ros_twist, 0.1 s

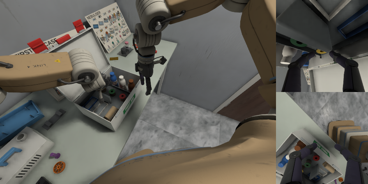R 387 -184 174, 0 0 -100, -99 10 0, 48, tips 0 -22 147, 0 44 147. L 520 6 112, 60 -4 -80, 8 100 1, 40, tips 0 29 146, 0 -28 147. Base. Camera 89 -29 564, 56 -23 -80, -38 -92 0

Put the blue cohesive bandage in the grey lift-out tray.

right_twist: {linear: {x: 0.051, y: -0.102, z: 0.003}, angular: {x: -0.06, y: 0.01, z: -0.72}}
right_gripper: {position: 0.060}
right_thumb: {thumb_x: 0.000, thumb_y: -0.009, thumb_z: 0.000}
right_index: {index_x: 0.000, index_y: 0.000, index_z: 0.000}
left_twist: {linear: {x: -0.042, y: 0.047, z: 0.200}, angular: {x: 0.00, y: 0.23, z: -0.02}}
left_gripper: {position: 0.040}
left_thumb: {thumb_x: 0.000, thumb_y: 0.000, thumb_z: 0.000}
left_index: {index_x: 0.000, index_y: 0.000, index_z: 0.000}
cmd_vel: {linear: {x: 0.000, y: 0.000}, angular: {z: 0.00}}
